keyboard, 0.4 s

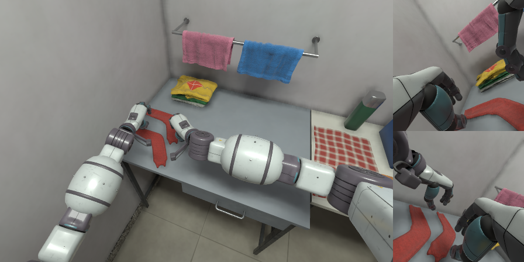R -89 654 575, -18 87 46, -38 -49 78, 34, tips 21 31 153, 30 85 154, 6 85 154. L -243 658 667, 5 78 63, -8 63 -77, 34, tips 21 -31 153, 30 -85 154, 6 -85 154. Base. Head 0 49. Camera 1543, 0 75 66, 100 0 0

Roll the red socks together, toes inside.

R> d5 r1 s6 k11 q4 l5 L> d8 r2 w22 k7 j1 x1
